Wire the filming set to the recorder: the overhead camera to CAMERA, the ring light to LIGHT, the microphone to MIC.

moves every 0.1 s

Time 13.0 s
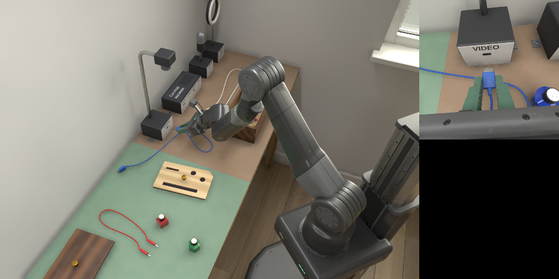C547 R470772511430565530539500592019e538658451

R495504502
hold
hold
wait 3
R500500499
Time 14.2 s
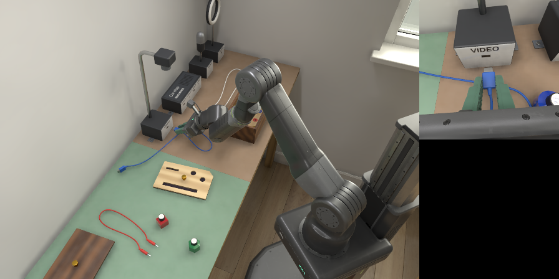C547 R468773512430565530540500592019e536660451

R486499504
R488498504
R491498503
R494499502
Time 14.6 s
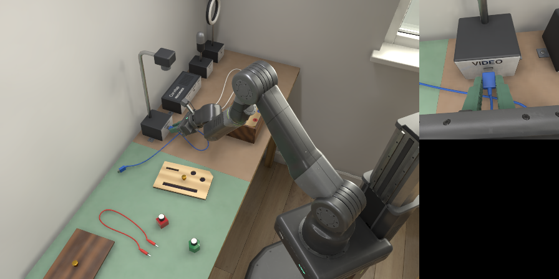C547 R462773514430564530540500592019e535662451

R494499502
R493499503
R491499503
R490499504
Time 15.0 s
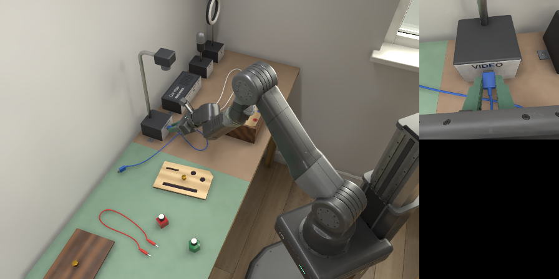C547 R461773514430565530540500592019e534663452

hold
hold
R497499501
R499499500
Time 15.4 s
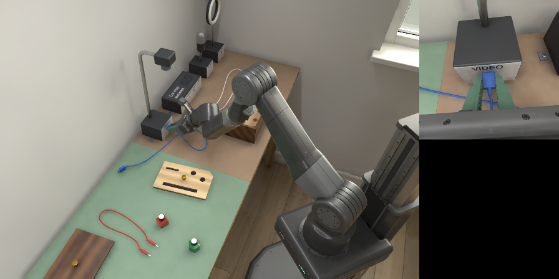C547 R460773515430565530540500592019e534663452

R501499499
R502499498
hold
hold
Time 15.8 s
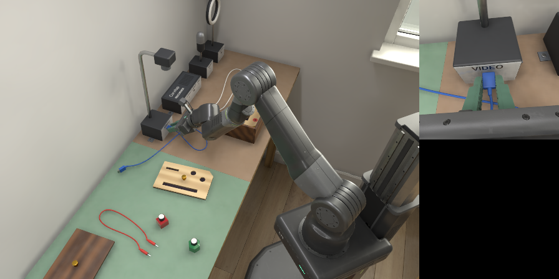C547 R460773515429564531540500592019e534663452

R502499498500500500515
hold
hold
hold
R501499499
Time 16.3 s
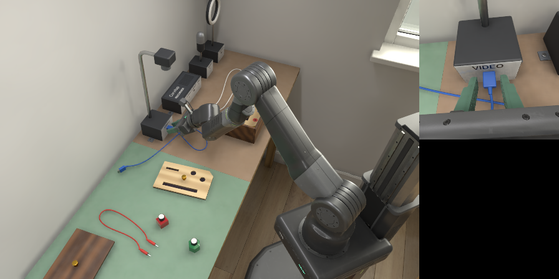C547 R461773514429564531540500592034e534663451

hold
R502498499
R508492496
R512485491500499500500
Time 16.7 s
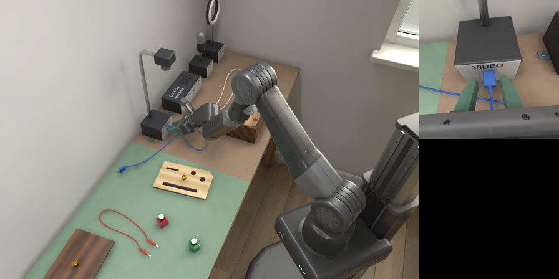C547 R462772514430564530540500592034e535661451

R507477479500494499500
R496473468499488498500
R482477463499484498500
R471485463499482497500
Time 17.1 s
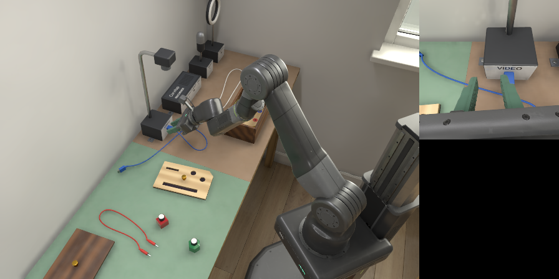C547 R461762502427566520526500597034e540653447

R463494461499479497500
R460500461499476497500
R458504461500475496500
R457504462500474496500
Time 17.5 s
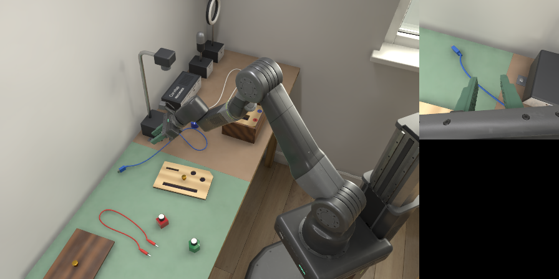C547 R444761486429570496494499600034e536657447

R456501464500475497500
R456500467500477497500
R456502468501480497500
R460505472501484498500
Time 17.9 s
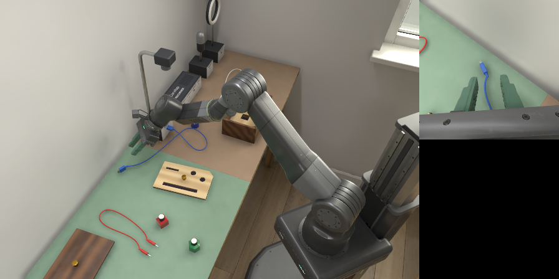C547 R425762472438574474461500592034e526668447

R473510482500490499500
R487514491
R497510497
hold
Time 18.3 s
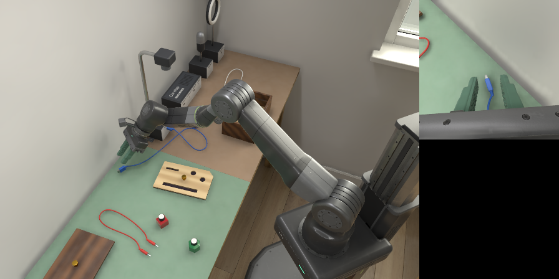C547 R417767467441575469453500588034e520676447

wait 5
R501498500
hold
hold
hold
R501499499500500500478
hold
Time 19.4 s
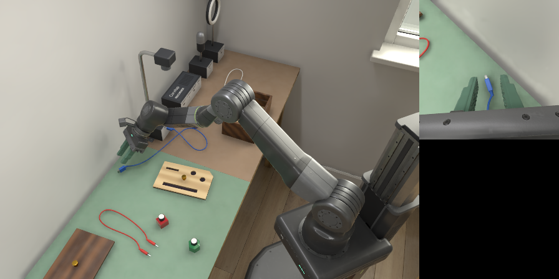C547 R417767467441574469453500588034e520676447

hold
hold
hold
hold
R499501501
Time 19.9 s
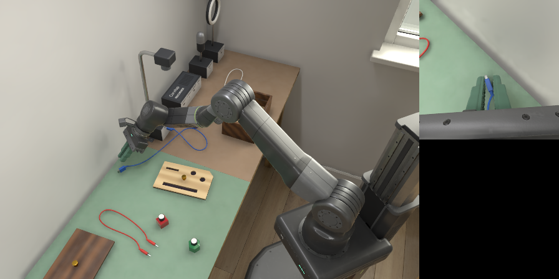C547 R417767467441575469453500588012e520676447

R495506503
R493512504
R493516504
R496516503
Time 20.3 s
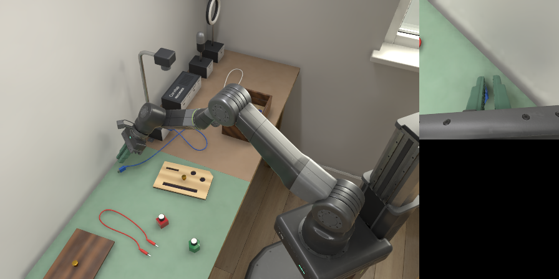C547 R414772469441575469453500588012e517682449

R499512501
R500508500
R501505499
R503503498
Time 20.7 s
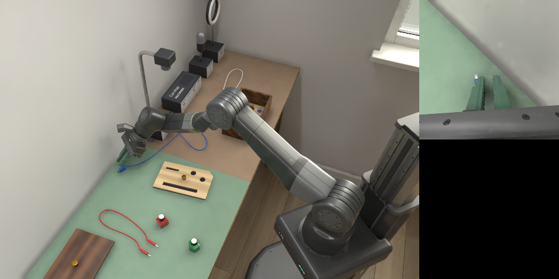C547 R414777469441575469453500588012e516685450

R506500494
R509499491
R510501490
R509504491
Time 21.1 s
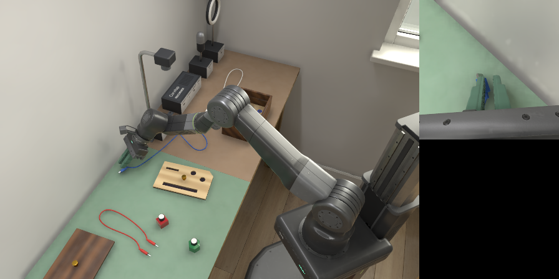C547 R416777467441574469453500589012e517682448

R509506491
R507504493501500500518
R504499496
R503496497
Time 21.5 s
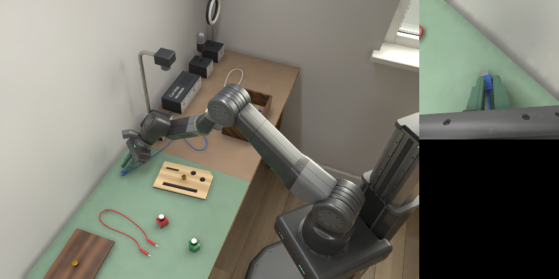C547 R419778464441575469453500588016e517679447

R502496499
hold
hold
hold
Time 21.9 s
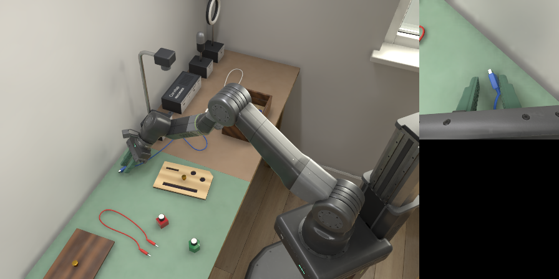C547 R419778464441575469453500588030e517679447

R500499500
R496500502500499500500
R493501505
R494504505499499500500
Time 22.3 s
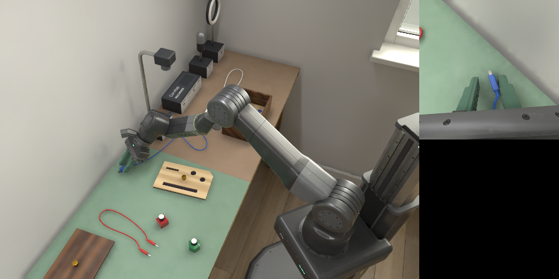C547 R417778465441575469453500588030e517681448

R497504503
R500504501
R501503500
hold
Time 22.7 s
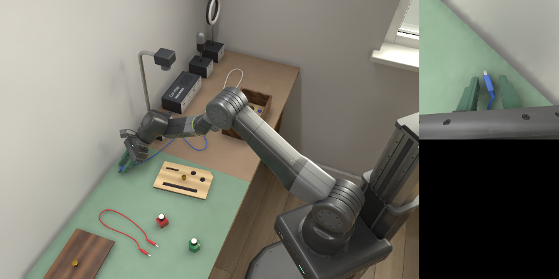C547 R416780466442574468452500588030e516684449

R501500499
R501499499501500501470
hold
R501498499500500500500
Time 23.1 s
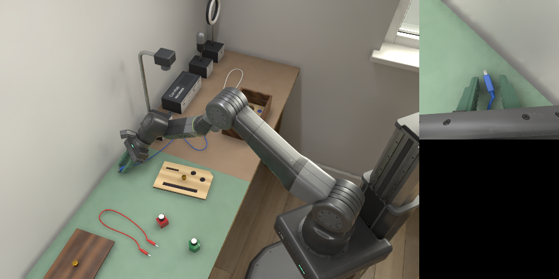C547 R416781466441574468452499588030e516684449

hold
hold
hold
R501499500
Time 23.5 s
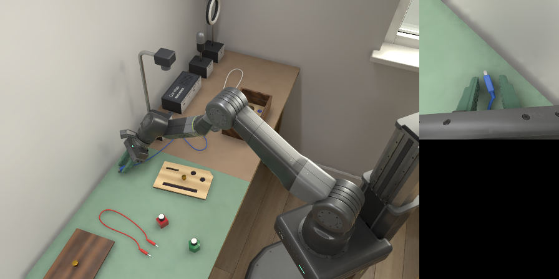C547 R416780466441574468452500588019e516684449

hold
hold
hold
hold
R503498498
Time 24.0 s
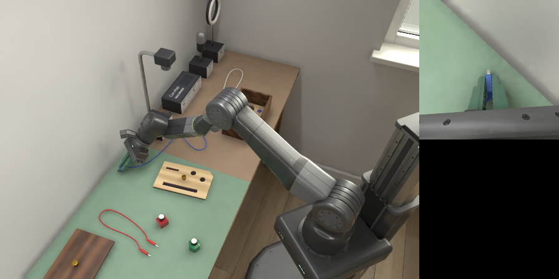C547 R416780466441574468452500588009e516684449

R506497497
R510496496
R513497495
R514499494
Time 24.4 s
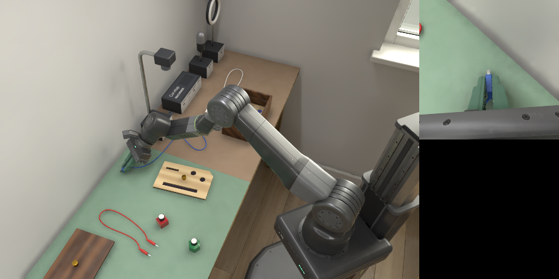C547 R419780464441574468452500588009e517681448

R513500494
R509501496
R505501498500500500515
hold
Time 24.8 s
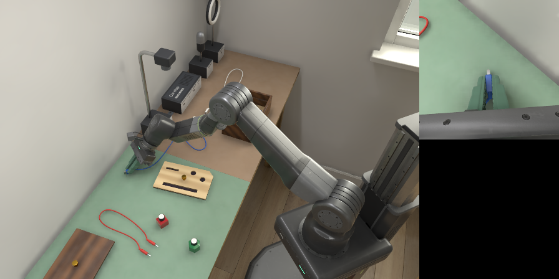C547 R423780463441574468452500588009e518678447

hold
R501499499
hold
hold
R501498500
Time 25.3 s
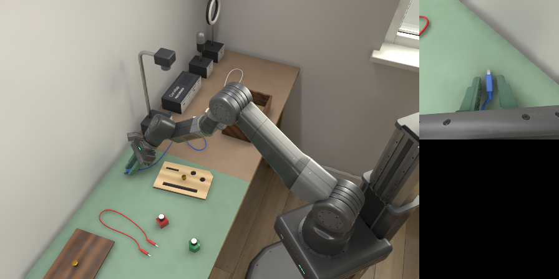C547 R423781463441574468452500588024e518678447

R502494500
R503488500
R503483500
R503482501
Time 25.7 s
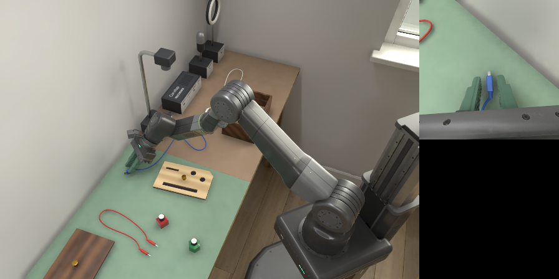C547 R424776463441574468452500588024e520675447

R503486501
R503490500
R502495499
hold
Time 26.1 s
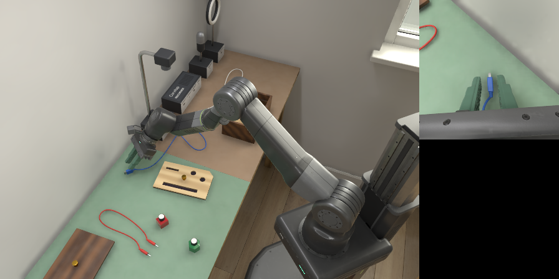C547 R424772463441574468452500588024e521672446

hold
R501500497503500502497
R502501495506500503500
R503501494509500505500
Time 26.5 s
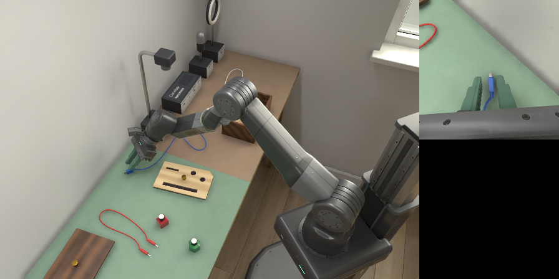C547 R424773462440574471452495588021e521671445

R503501494512500506500
R503502494513500506500
R502503494514500507500
R503505495513501506500
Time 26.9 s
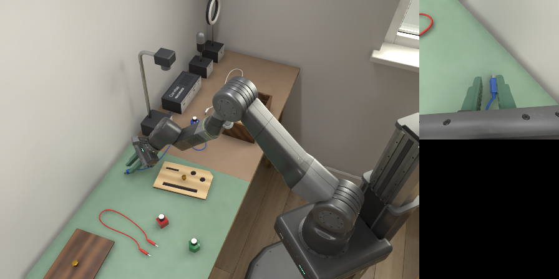C547 R425774460432572484453475585021e520667439

R503506495511501505500
R502507497507500503500
R502509499504500502500
R502507500
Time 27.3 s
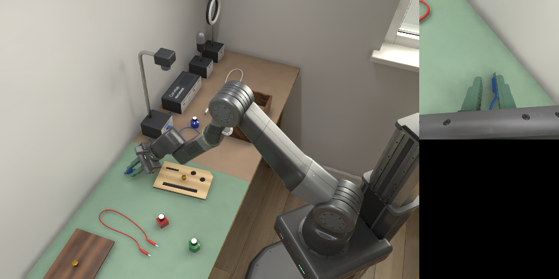C547 R426777459429570493455463582021e517667434

R501505499
hold
R500502500
R498501504
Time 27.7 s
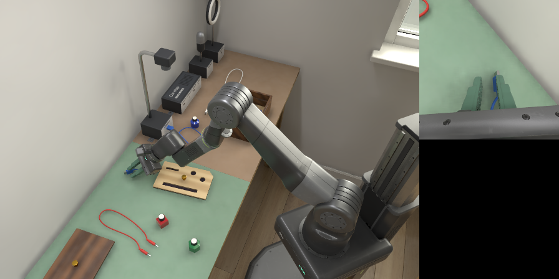C547 R426778459428569493456462581021e517667433

R497501507
R496502509
R496504509
R497505508
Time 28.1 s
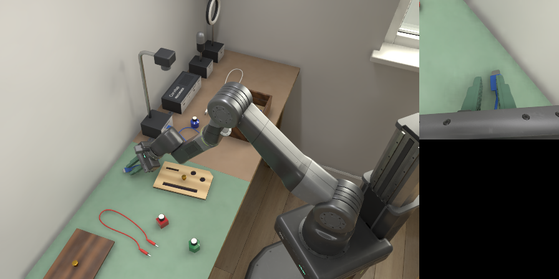C547 R424779463428569493456462581021e517669436

R496502507
R496499508500501500500
R496498508500503500500
R497498506500505500500
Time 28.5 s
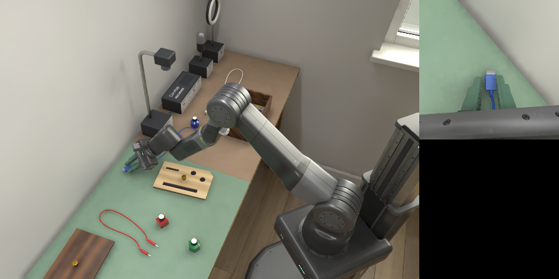C547 R422779466429570494457463582021e516671438

R498499504500505500500
R500499502500503500500
hold
hold
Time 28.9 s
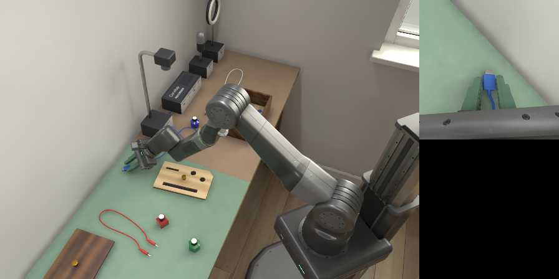C547 R421780467429570498461463584021e516672437

hold
R500498500494503498500
R500499501487505495500
R500501503484505494500
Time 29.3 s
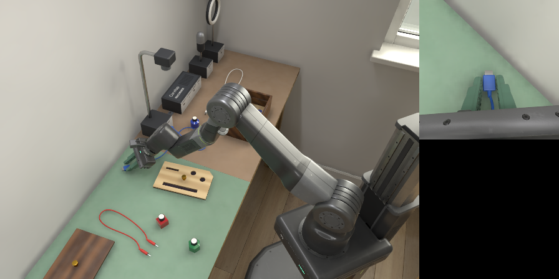C547 R421779468431572494463472589021e517672440

R500502502484504493500
R500502500484502493500
R501503500485500494500
R501503499490500497500
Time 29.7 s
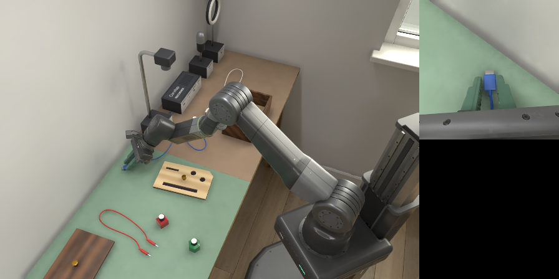C547 R420780468438575480465496594021e518678447

R501501499496500499500
R501498499
R501499500500500500497
hold
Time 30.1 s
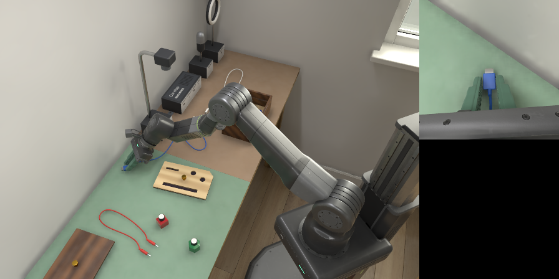C547 R420781468438575477465500594021e518679447

hold
R501502499
R501505499
hold
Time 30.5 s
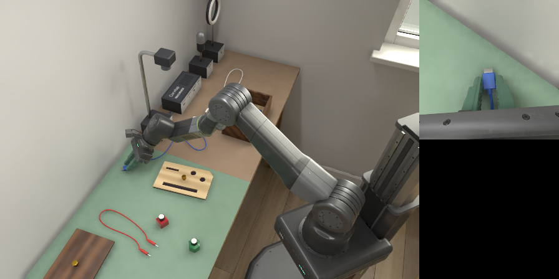C547 R420781468438575477465500594020e518679448

R501504499
hold
hold
R501503499500499500490
R501503499500499500490
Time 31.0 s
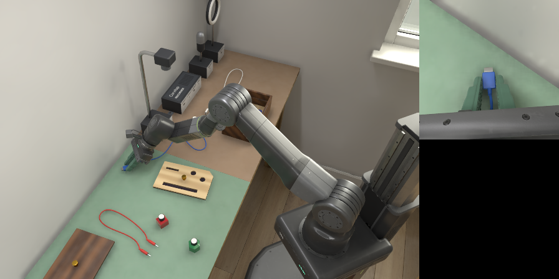C547 R420782468438575476465500593020e518680448

R501502499500500500490
R501502499
hold
hold
R501497499
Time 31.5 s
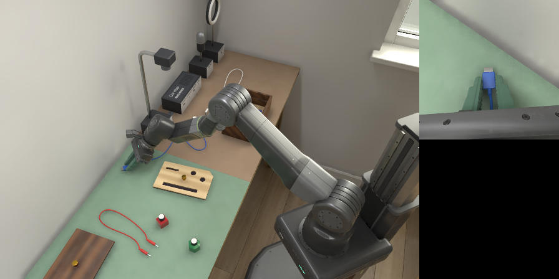C547 R420782468438575477465500594019e518680448

R502488499
R509477502500502500500
R521469508500504500500
R532468513500507500500
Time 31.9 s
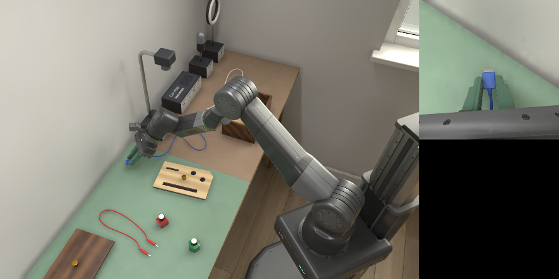C547 R426772471437575479469500595019e522672447

R540473517500510500500
R544479520500513500500
R545483524500514499500
R543485528501515499500
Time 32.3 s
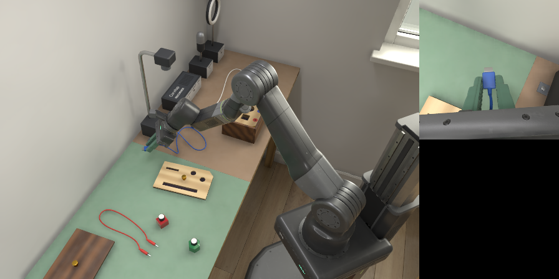C547 R444764481435575492488500599019e534658446

R540487534501516500500
R537490538500517500500
R534492542500517500500
R531493544500516500500
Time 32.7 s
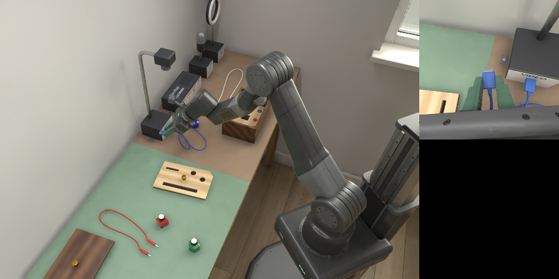C547 R459760498434575508512500599019e543652448

R529495545500515499500
R528499546501514499500
R528502546501514500500
R528506546500512500500
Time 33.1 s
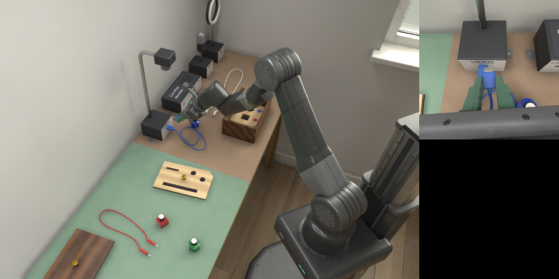C547 R471760518438575521532500595019e550652454

R527508545500509500500
R526512544500506500500
R524514543
R520516542
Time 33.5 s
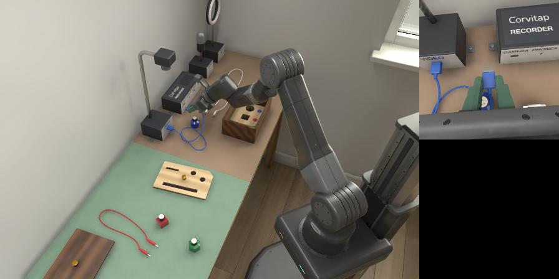C547 R482765537439575525539500592019e555659465

R514517539
R506516530
R497513517
R493507507
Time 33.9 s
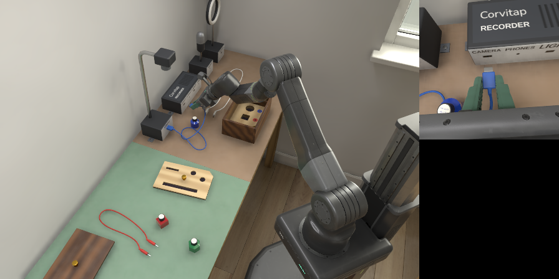C547 R483772548439575525539501592019e557670473

R495502502
hold
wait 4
R499499498
hold
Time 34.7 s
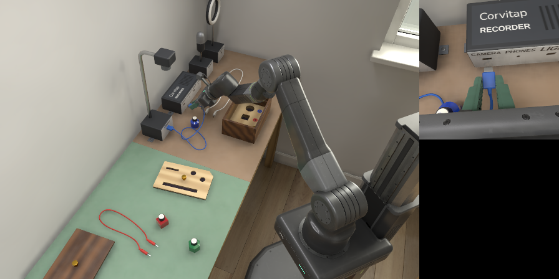C547 R482772549439575525539500592019e556671474

hold
hold
R494500502
R489500504501501500500
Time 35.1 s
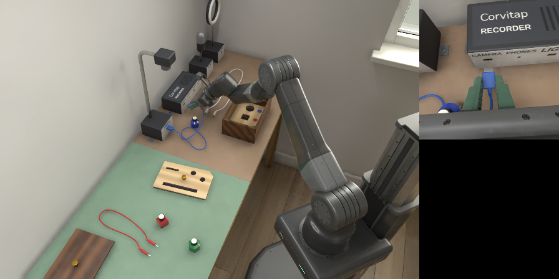C547 R481772549439575525539500592019e556672474

R488500504
R491498503
R493499502
R492499502
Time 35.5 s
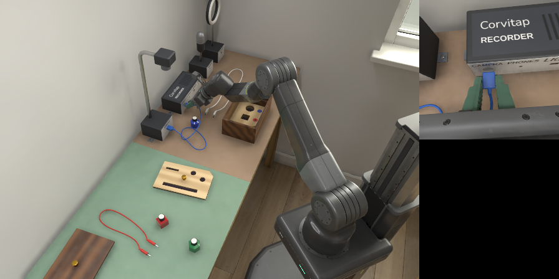C547 R478772551440576526540500592019e554674475

R490499504
R489499504
hold
hold
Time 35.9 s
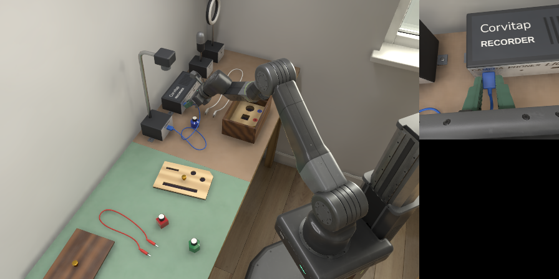C547 R476773551441576526540500592019e553675475

R496498501501500502500
R499498500
R500498499
R501498498
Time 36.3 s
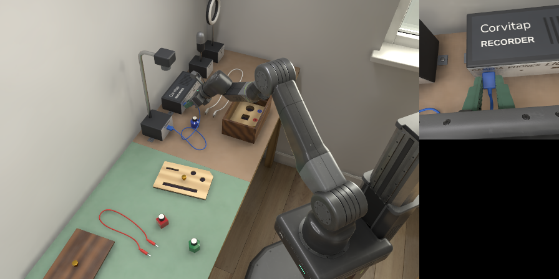C547 R476773551440575526540500592019e553675475

hold
hold
R500498498500500500515
hold
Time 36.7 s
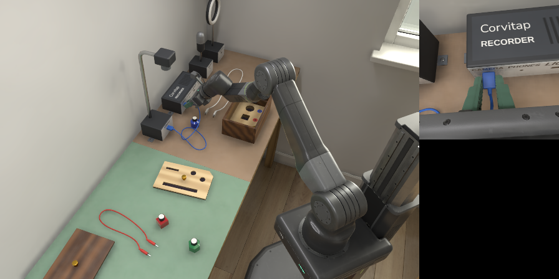C547 R476773551440575526540500592019e553674475

hold
hold
hold
hold
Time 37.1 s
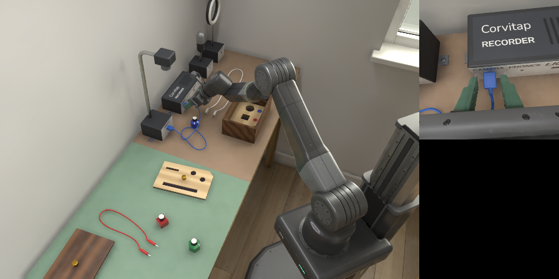C547 R476772551440575526540500592034e553674475

R502499499
R505494498
R510487495
R514480493
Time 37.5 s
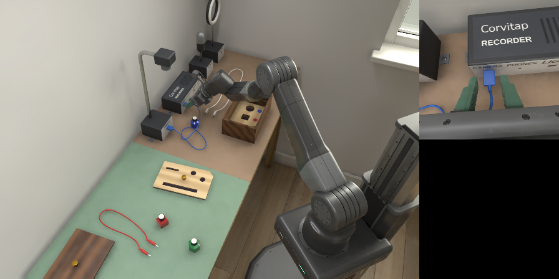C547 R479770550440575526540500592034e555671474

R514474493
R510476494
R505481497
R502489499
